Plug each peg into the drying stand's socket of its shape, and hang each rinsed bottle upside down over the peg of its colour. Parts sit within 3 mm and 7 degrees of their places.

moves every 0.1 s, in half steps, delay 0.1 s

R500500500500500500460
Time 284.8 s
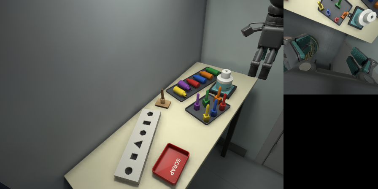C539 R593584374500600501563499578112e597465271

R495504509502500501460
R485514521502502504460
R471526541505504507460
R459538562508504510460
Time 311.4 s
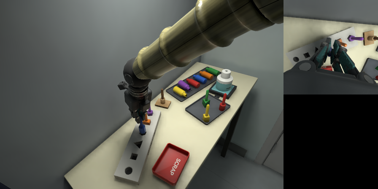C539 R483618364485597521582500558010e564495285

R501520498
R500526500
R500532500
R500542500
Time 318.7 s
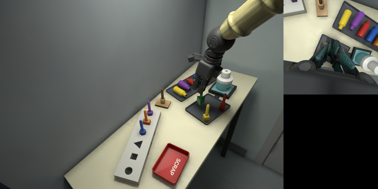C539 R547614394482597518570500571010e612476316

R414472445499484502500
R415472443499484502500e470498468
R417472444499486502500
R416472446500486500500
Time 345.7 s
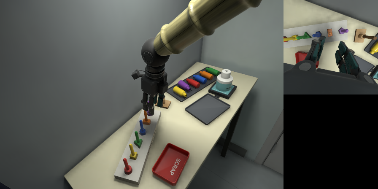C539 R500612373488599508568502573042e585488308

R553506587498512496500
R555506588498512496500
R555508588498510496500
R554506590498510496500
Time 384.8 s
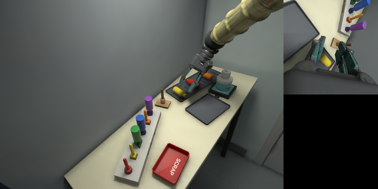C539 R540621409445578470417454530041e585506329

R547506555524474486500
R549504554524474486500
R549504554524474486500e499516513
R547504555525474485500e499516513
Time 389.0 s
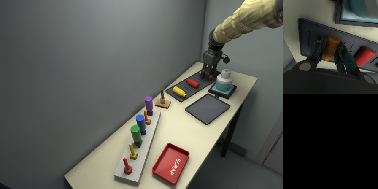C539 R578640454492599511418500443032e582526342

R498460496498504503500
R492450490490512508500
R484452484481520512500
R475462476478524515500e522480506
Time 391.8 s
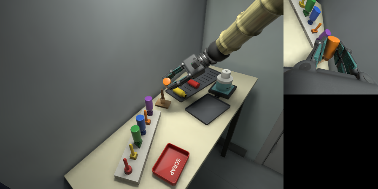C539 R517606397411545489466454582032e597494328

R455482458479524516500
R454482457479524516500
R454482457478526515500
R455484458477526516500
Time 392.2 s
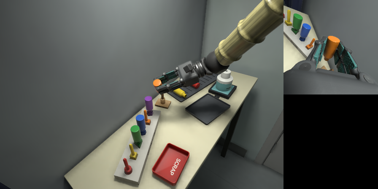C539 R507603388405533500488466593032e599490325

R455484458478524517500
R457488459479526516500
R459492462479526516500
R465498465479524516500
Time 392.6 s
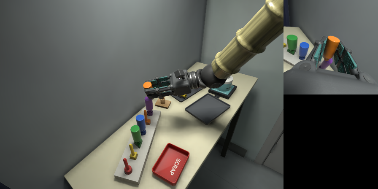C539 R497600379404522515511482598032e598488321

R471506471479522516500
R479514481484520511500
R487518490490514508500
R496520495494508506500
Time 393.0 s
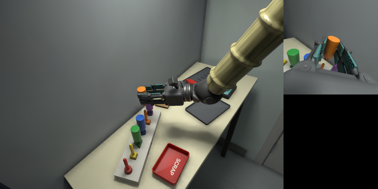C539 R491601374405515528528497596032e593489319

R501524498
R501518498
R498508499
R498502499
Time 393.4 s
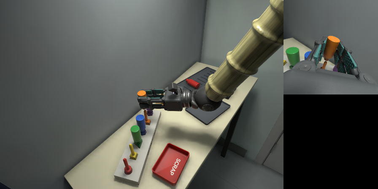C539 R491606374406514530530500595032e591492321

hold
hold
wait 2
R503506499
R505514499
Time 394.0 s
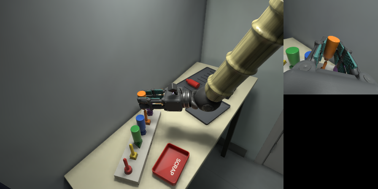C539 R491606374406514530530499595032e590493321

R504520500
R500524500
R500540500
R501554498
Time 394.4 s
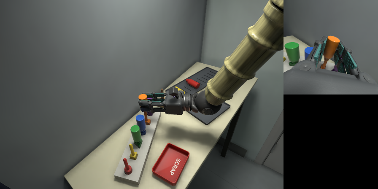C539 R491611374406514530530499595032e589496323

R500558500
R500552500
R499536497
R499520497
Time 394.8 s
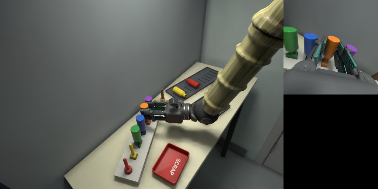C539 R492623374406514530530499595032e584504327

hold
R501502498
hold
hold
R500500500498500499510
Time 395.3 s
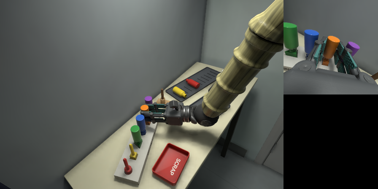C539 R491625374405514530530499595032e583506328

hold
hold
hold
hold
hold
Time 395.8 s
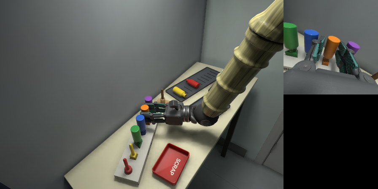C539 R491625374406514530530500595042e583506328

R506486497496502495500
R515470495491506488500
R525452494486508480500
R531446495481510473500
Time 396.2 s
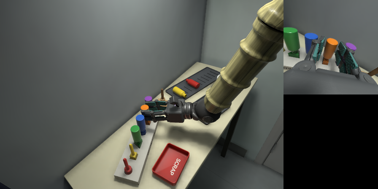C539 R494621373408521531533503594042e585501326

R536450502479512469500
R536456510479514469500
R534466517478514471500
R532476524478512471500
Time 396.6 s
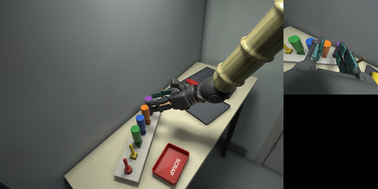C539 R502610374418546534543509590042e597484316

R535486532478512471500
R535494539480512470500
R534500545480512470500
R532510551478512471500
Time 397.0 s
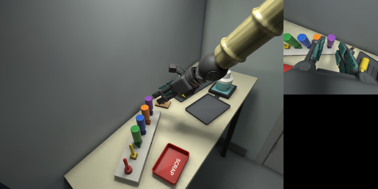C539 R509608382434568532554512583042e612479319

R535520560478512471500
R536526565479512469500
R534526564479512469500
R534524561478512471500e517556561
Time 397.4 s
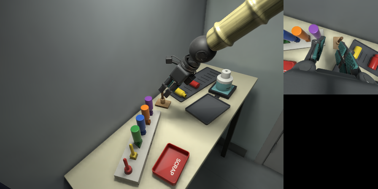C539 R517612395454585525564513576042e625487335

R535524562478512471500e504556553
R536526565479514472500e486554543
R533528563479512472500
R534526561480512470500
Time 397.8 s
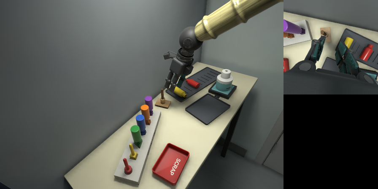C539 R525618410476596512574510567042e626499347

R533526559480512470500
R528526556481512473500
R521526540485510478500
R514526524489508484500
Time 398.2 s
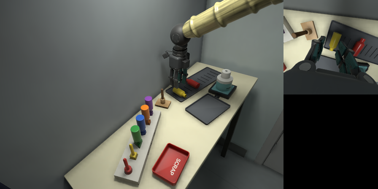C539 R531624423497600498581503559042e617512354

R507524511494504490500
R502524504
R501518498
R501510498500500500500
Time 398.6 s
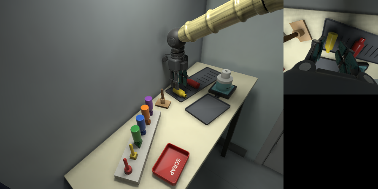C539 R533630425504600494582500557042e612520356

hold
hold
hold
hold
hold
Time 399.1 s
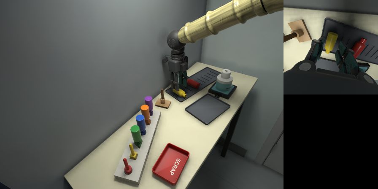C539 R533630425504600494582500557042e611521356

R498518499
R496536500
R497542501501498498500
R498536499e497522510
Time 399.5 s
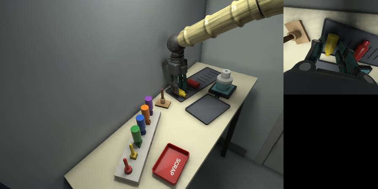C539 R532636425504600494582500557042e610523357

R499524497e502516508
R501512498e501506503
R500504500e500502500
hold
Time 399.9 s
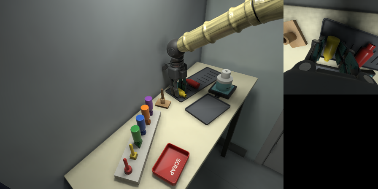C539 R532641425505600494582500558042e609526358

hold
R501498498500500500486
hold
hold
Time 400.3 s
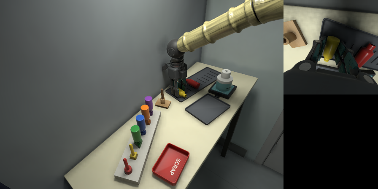C539 R532640425505600494582500558033e609526358

R500500500
hold
R498500499500500500495
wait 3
R501480498502502501500
R499458497503502502500
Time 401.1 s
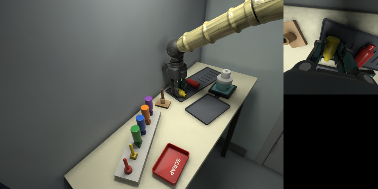C539 R532640425505600494582500558032e609526359

R495432493515506502500
R489422484528512503500
R479424469533514503500
R472436456533514503500
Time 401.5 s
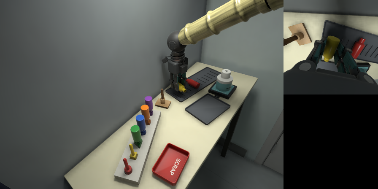C539 R531628424502600506585495553032e610514352

R465450445534514506500
R459460436534516506500
R456466428533516503500e430440387
R452472423533514503500e440456397
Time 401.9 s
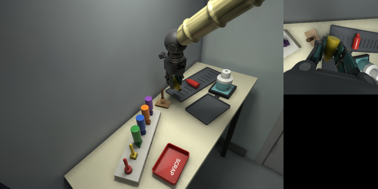C539 R524617412500595531591487540032e600495330

R450476422532514505500e442466401
R450478420532514505500e439476399
R449476417532516505500e438484396
R450476415532516505500e442492401
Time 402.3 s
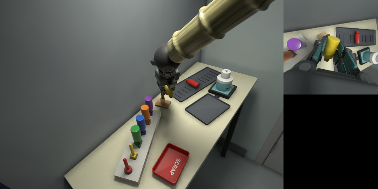C539 R513611395501585553595482526032e586486307

R449476417532516505500e449498412
R449476417534516506500e448506414
R451476418535516504500e450512422
R449476417535514504500e459518443
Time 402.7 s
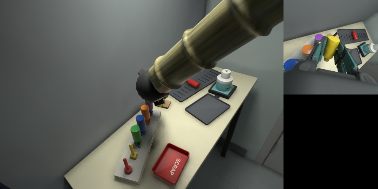C539 R502605377506569572598481510032e574486287

R448476419532514505500e466522466
R451478421532516505500e466528483
R451478418534516506500e465534493
R451478418534516506500e461542500
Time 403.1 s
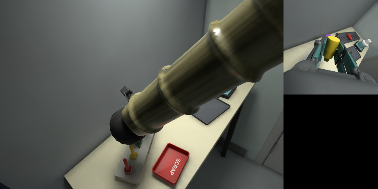C539 R491600358513549586599484494032e566490278

R455484423535516504500e457552507
R457492431535514504500e452562514
R463504441532514505500e450570515
R471516451530516504500e450576515
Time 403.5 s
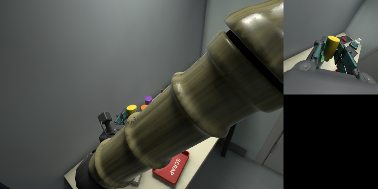C539 R480596341521526594598492480032e557501279

R483528467527512502500e458574517
R493534484520508502500e465560508
R499532497511506502500e477540500
R500526500e484526500
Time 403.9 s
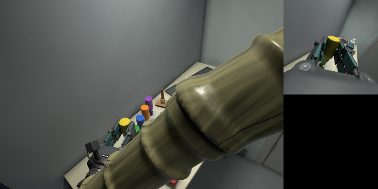C539 R475602332529509595596499471032e548516281

R502522501e492516502
R502512501e496508502
R502504501
hold
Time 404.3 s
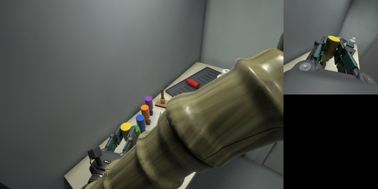C539 R475606332530507595595500470032e545520281

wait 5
R502500501
hold
hold
hold
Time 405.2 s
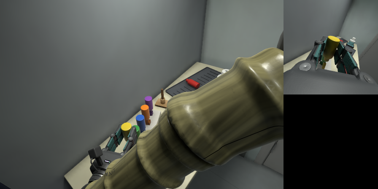C539 R476606333530507595595500470032e545519282

R500508496
R501516494
R500520496
R501524498
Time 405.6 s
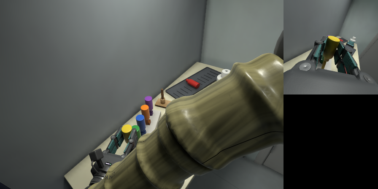C539 R476609332530507595595500470032e545520281

R500538500e487530506
R496554500e480544507
R496560502e481544505
R497552501e484540504
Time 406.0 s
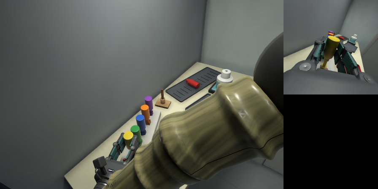C539 R475618332530507595595500470032e542527282

R501534498e489528503
R501518498500500500500e495514501
R500508500
hold
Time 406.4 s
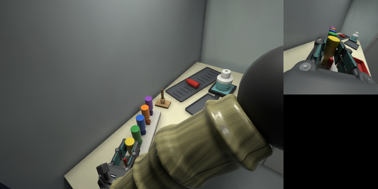C539 R475625332530507595595500470032e539533282

hold
R501500498500500500510
R501500498500500500509
hold
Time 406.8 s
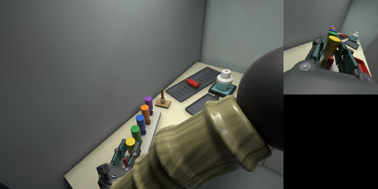C539 R475626332530507595595500470043e539533282

hold
hold
hold
hold
hold
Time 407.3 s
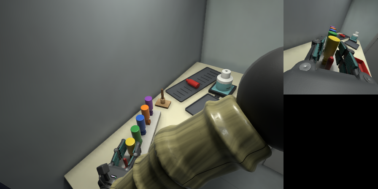C539 R475625332530507595595500470041e539533282

hold
R500484500500504504500
R502464501498510511500
R503444502498516520500e517468515
R507434504496522526500e522464522
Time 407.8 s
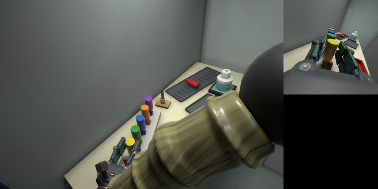C539 R475622332533509594594504466042e540531283

R511436513495524527500e525462524
R515442518495524527500e526464527
R521454524495524527500e527468532
R523464532495524527500e529472538
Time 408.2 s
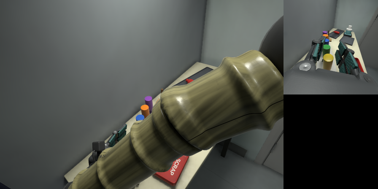C539 R478608334546520587584521451041e546523288

R530474541495524527500e529478545
R534484545495524527500
R540496551495524527500e529474529
R546504557496524526500e527472521
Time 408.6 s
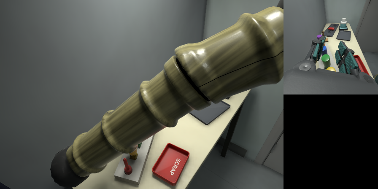C539 R484602343555534576568535436041e553517297

R548510561496524526500e527472518
R549514563495522527500e532472528
R549516563495522527500e532472521
R550516564495524527500e515468483
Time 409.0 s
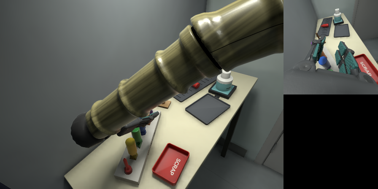C539 R494604356559548565547545424041e559511302

R550516562495524527500e502468457
R545512561497524528500e502472462
R548512565496522530500e505478480
R549514566494522529500e510482494
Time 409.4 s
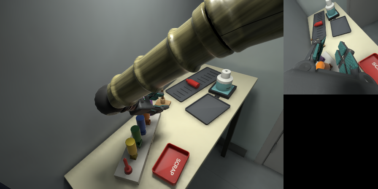C539 R505608370558562552521550416041e561505297

R549514563495524527500e514488508
R547514562495524527500e518490517
R548514565495522527500e523490525
R549514566497522528500e527490532
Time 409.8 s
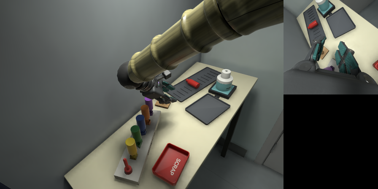C539 R516612385552576539495549413041e564502298

R549514563497522528500e532490540
R549516563495524527500e535492546
R548516565495524527500e538494550
R548516565495522527500e535498546
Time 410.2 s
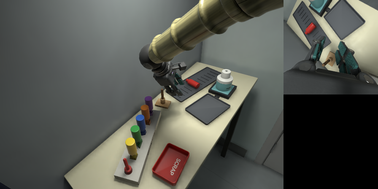C539 R527615400540587529469542415041e570500307

R549514563495522527500e531500539
R549514563497524528500e525504536
R546514564497524528500e525506536
R548514565495522527500e527510541
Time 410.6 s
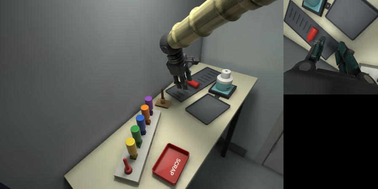C539 R538618414525595520446530421041e577501316

R548514565495522527500e529510542
R548514565498522527500e530512543
R545514561498522527500e530516543
R540516554496522526500e536514545
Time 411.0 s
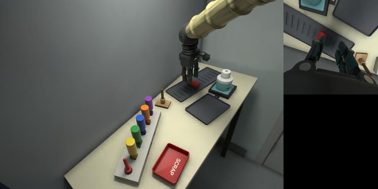C539 R549622429507599514428515432041e584503326

R528518539498518520500e539510544
R518518525499512513500e534506534
R508522510499506509500e517508522
R502524501e505510512
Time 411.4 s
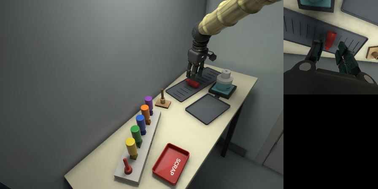C539 R555626438494599511419501442041e591506335

R498518499
R498510499
hold
hold
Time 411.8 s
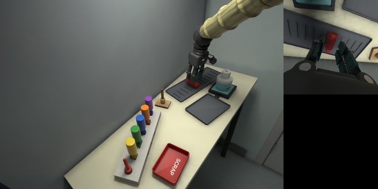C539 R556630439492599511418500443042e592508337

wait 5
R499498497
hold
hold
hold
